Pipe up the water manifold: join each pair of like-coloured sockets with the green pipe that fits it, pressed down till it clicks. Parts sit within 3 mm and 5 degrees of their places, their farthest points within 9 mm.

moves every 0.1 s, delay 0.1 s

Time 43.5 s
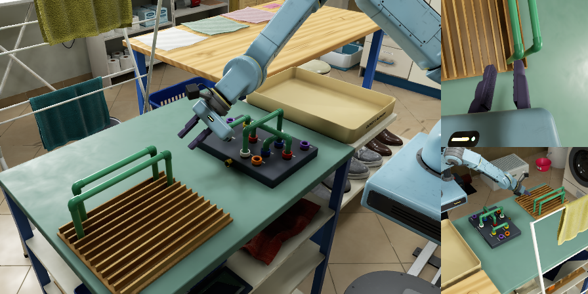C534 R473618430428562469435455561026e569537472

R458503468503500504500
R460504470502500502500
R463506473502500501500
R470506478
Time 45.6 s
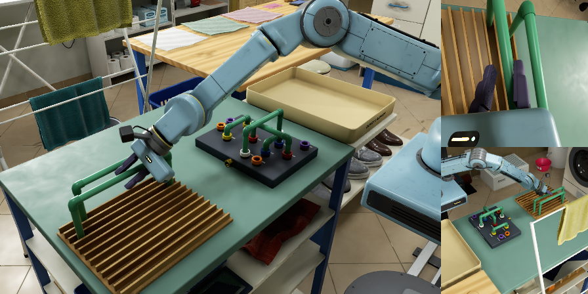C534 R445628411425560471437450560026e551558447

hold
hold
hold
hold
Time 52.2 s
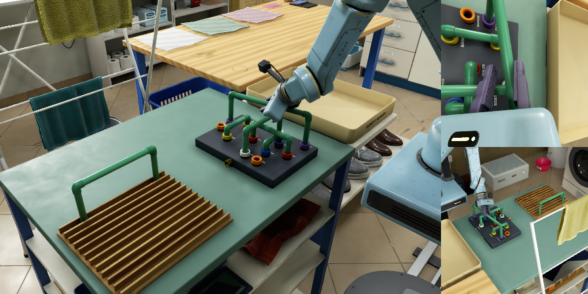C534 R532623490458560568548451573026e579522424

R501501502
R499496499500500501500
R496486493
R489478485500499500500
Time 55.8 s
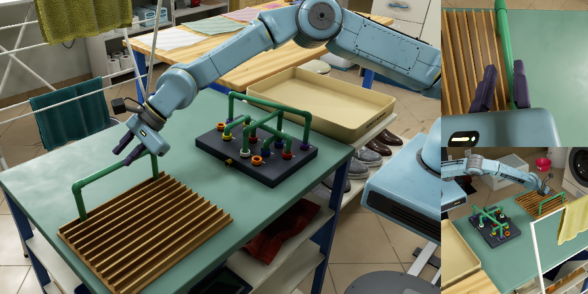C534 R443621421431564466433462564026e551561459

R494515499
R494513498
R496512498
R497509499
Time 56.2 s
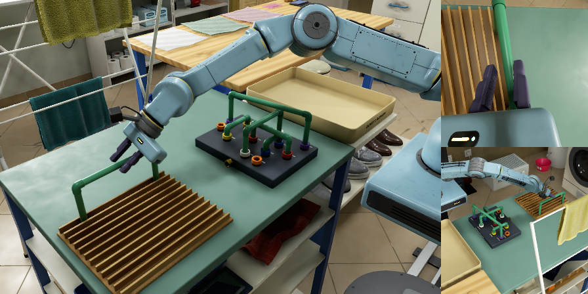C534 R440627421432564466433463564026e549567458

R499504500
hold
hold
R500500500500500500474
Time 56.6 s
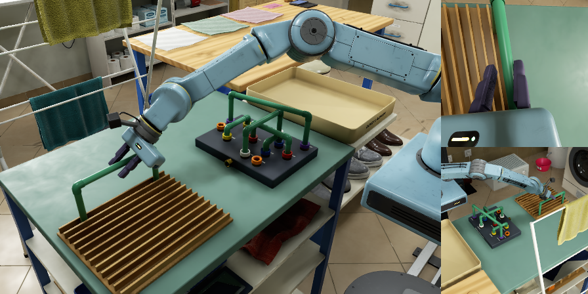C534 R439629421431564466433462564026e548568458

hold
hold
hold
hold
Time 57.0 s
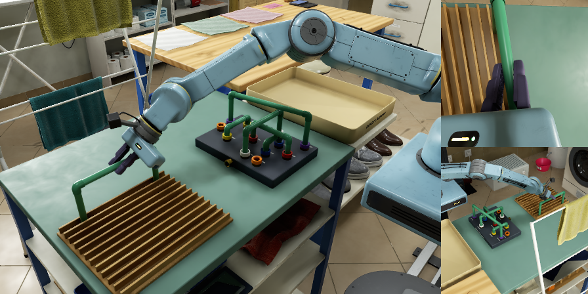C534 R439629421431564466433462564014e548568458

hold
hold
hold
R501489501
R504477503
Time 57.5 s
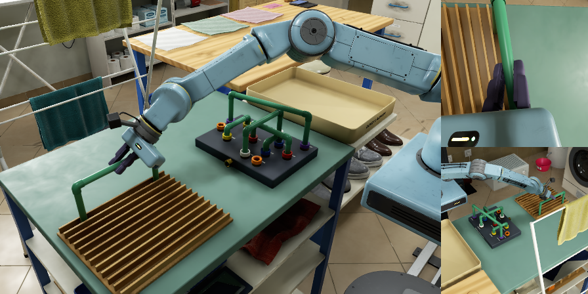C534 R440628421431564466433463564013e549567458

R510466508500504500500
R516464513500508500500
R520467515501512500500
R521476517501516500500
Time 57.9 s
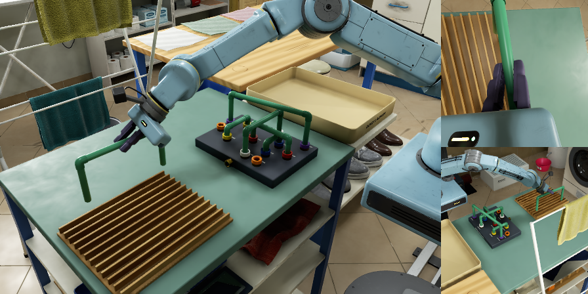C534 R446613426428564474440462571013e556550456

R519483516500518500500
R518487517500518500500
R518489516500518500500
R518490516500518500500
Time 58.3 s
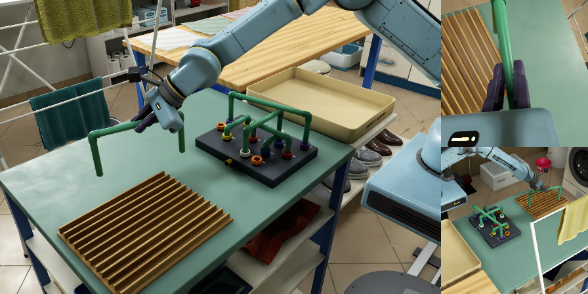C534 R454607433423564493461463584013e564536442

R519491516501518500500
R519492516501519500500
R519493515500519500500
R520493516500518500500
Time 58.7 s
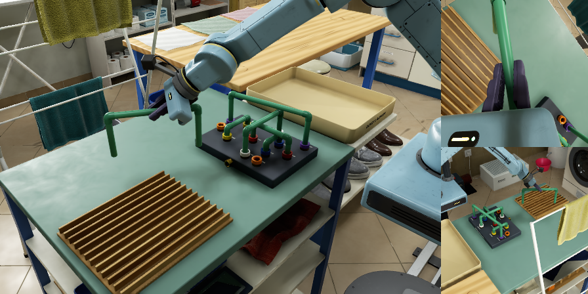C534 R463603440424564514486463592013e571530424

R520495516501518500500e511504454
R521496515501518499500e509509452
R520496514501518499500e508513455
R521496516500518500500e506517457
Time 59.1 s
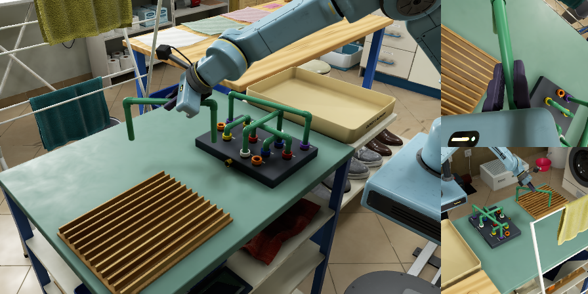C534 R471601447430564531507463593013e575531410

R521497515500518500500e505522458
R521497514501518500500e503526461
R522499515501518500500e501530463
R522499516501518500500e499533466
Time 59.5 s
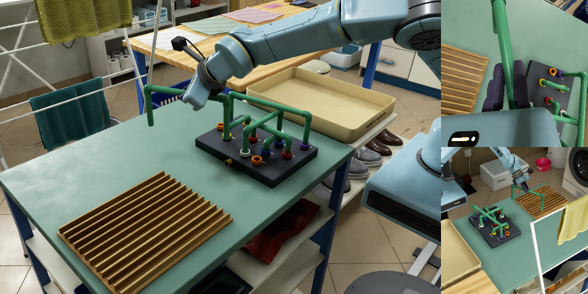C534 R481599455442564551535464586013e578542390

R521500515501518499500e497535471
R522501515500518499500e495537475
R522501515500518500500e493537480
R522502515500518500500e492537484
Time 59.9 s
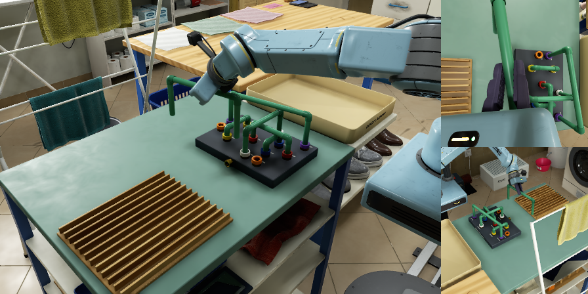C534 R491599462458565564557464574013e576557379

R522504515500518500500e491537488
R523505515500518500500e490537492
R525508516500517500500e489539495
R527513518500517499500e489542497
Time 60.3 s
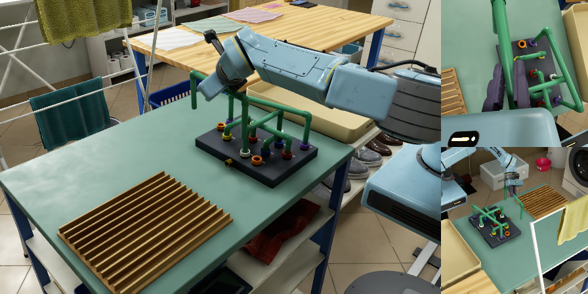C534 R501602469477565572575464556013e572573375

R528521519500514499500e488549499
R527528519500510500500e490553500
R519528513500505500500e495545499
R510523507500502500500
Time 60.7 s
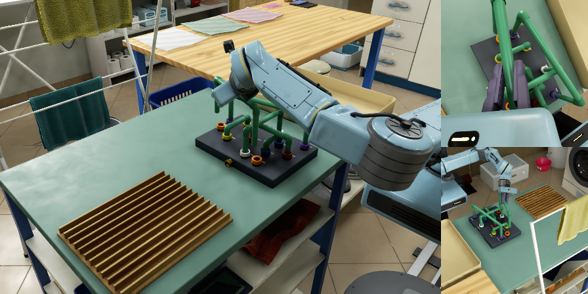C534 R512612476489565575582464544013e568594375

R504513503
hold
hold
hold
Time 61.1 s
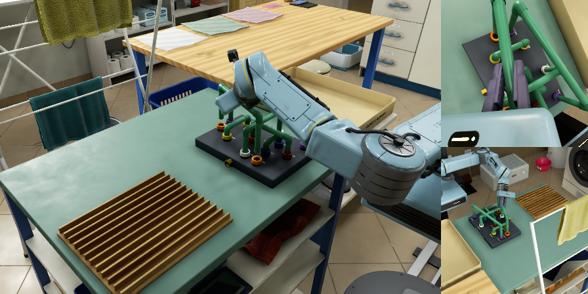C534 R513616477489565575583464543013e568596375

R500504500
R500508500
R500509499
R500509499
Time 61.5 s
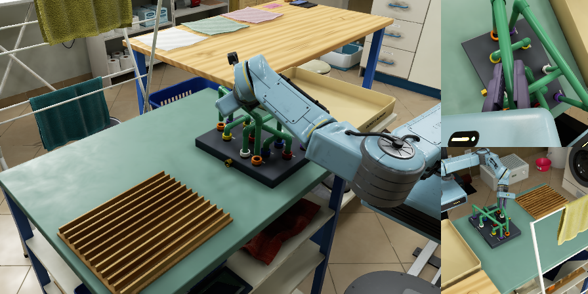C534 R513618477489565575583464543013e568598374

R500509500
R500509500
R501509500
R500509500
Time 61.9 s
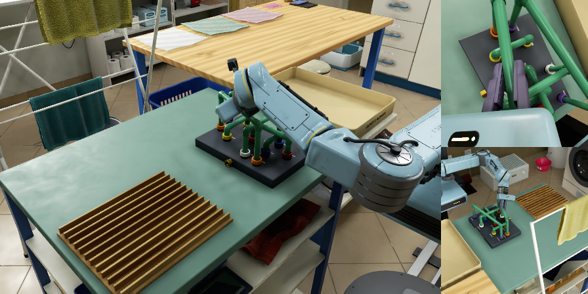C534 R513622476489565575583464543013e568601374

R500510501
R500511502
R500510503
R499513504
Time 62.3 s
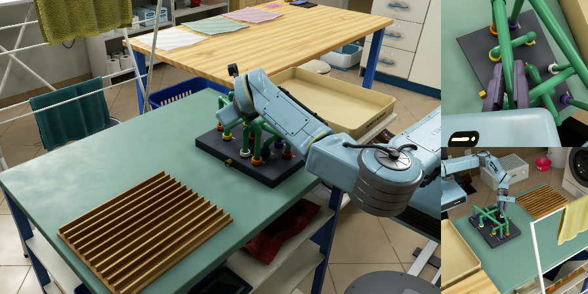C534 R513625477489565575583464544013e568603374

R499516505
R499517505
R499517506
R499516505
R499510503
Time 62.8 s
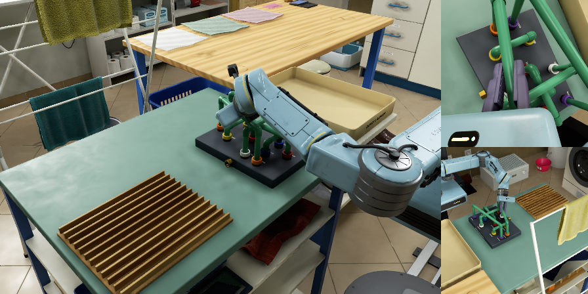C534 R513625476489565575583464544013e568603374

R500504501500500500500
R500501500
R500498500
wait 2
R500498499500500500513
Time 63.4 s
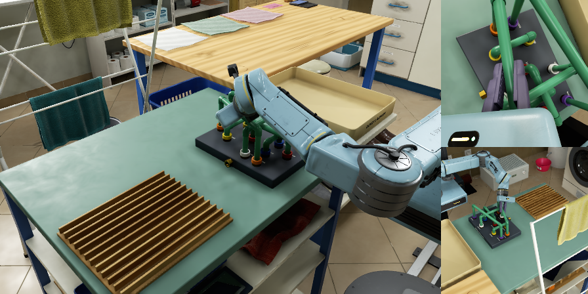C534 R513625476489565575582464544013e568603374

hold
hold
R500500500
hold
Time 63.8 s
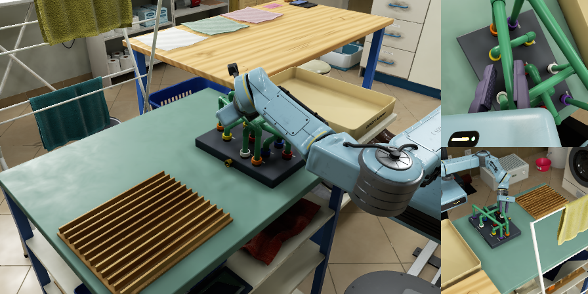C534 R513624476489565575582464544026e568602374

R501501501
R501495500
R499485495
R496472489e502491497
R496462483e503492495
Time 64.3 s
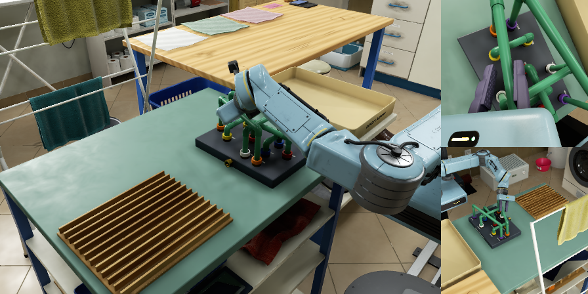C534 R513620475489565575582464544026e569599373

R498458479
R500457476e507484493
R501463477e506491494
R501472482e506491495
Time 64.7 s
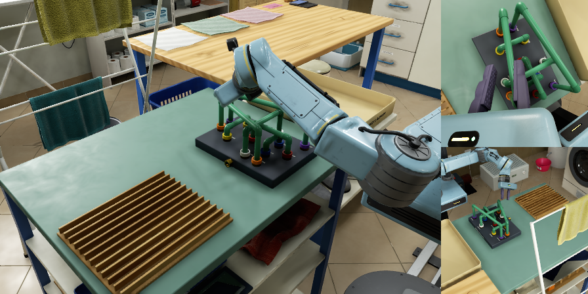C534 R512604467488565575582464544026e571594371

R501483489e505491496
R500492495e502498498
Re500498500
R500502501
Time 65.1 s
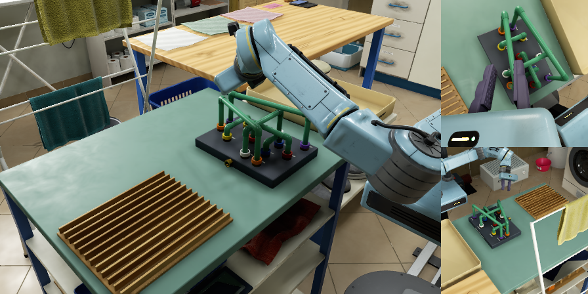C534 R513595461488565575582464544026e573591370

hold
hold
hold
hold
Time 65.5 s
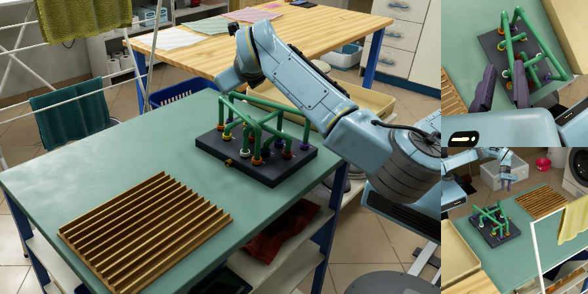C534 R513595462489565575582464544026e573591370

hold
hold
hold
hold
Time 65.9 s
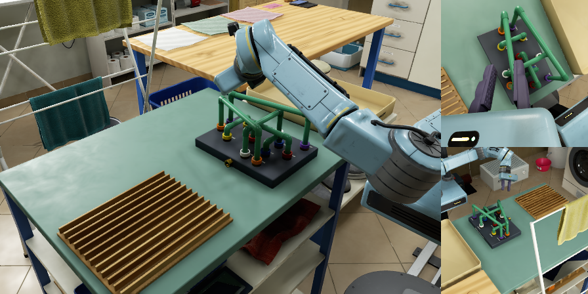C534 R513595462489565575582464544026e573591370

hold
hold
hold
hold
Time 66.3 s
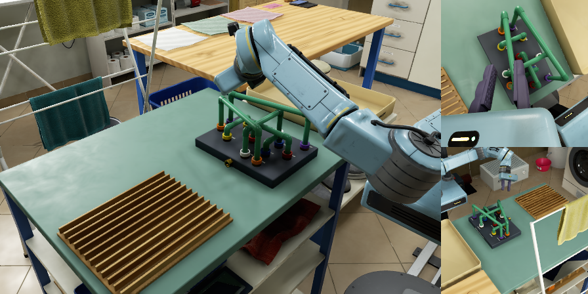C534 R513595462489565575582464544026e573591370

done
